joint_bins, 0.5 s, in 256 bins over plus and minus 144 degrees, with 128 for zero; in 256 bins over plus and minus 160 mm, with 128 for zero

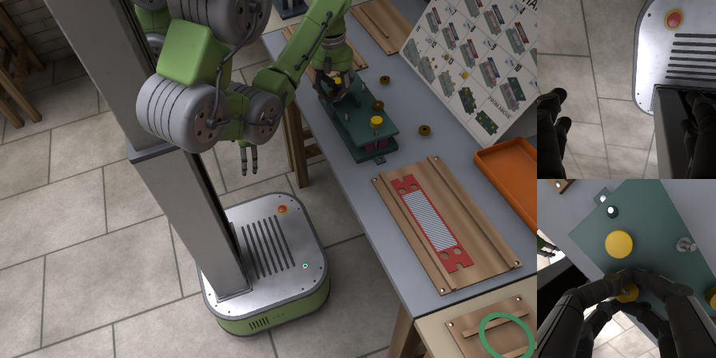R joints -38 -51 87 71 128 137 -157, 316 -17 884, 0 -1 -100, 80 -60 0, 0, tips 20 2 142, 18 9 148, -18 0 143, -18 -9 148. L joints -17 -38 10 75 17 -74 129, 66 215 525, -24 12 -96, -2 -99 -12, 126, tips 18 74 147, 18 -74 147, -18 -74 147, -18 74 147. Torso joints 714. Base. Camera 22 -769 1601, 7 62 -78, 94 -29 -15

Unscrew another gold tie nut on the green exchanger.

128 128 128 128 128 128 128 29 127 115 133 128 147 136 128 147 135 128 110 136 128 128 128 128 128 128 128 255 128 128 128 128 128 128 128 128 128 128 128 128 128 128 128 128
